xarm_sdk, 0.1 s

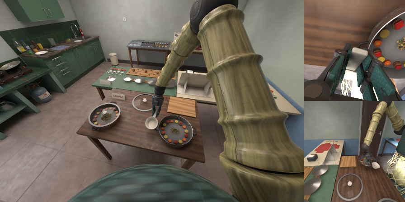R 660 -59 155, -30 14 -94, -45 -89 1, 21. Camera 133 -4 803, 72 -3 -69, -4 -100 0
arm.set_servo_cartesian([660.4, -58.7, 154.7, 179.2, 19.2, -26.9])
arm.set_gripper_position(163)

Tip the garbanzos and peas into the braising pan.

arm.set_servo_cartesian([654.0, -14.1, 137.5, 179.5, 28.1, -27.2])
arm.set_gripper_position(119)
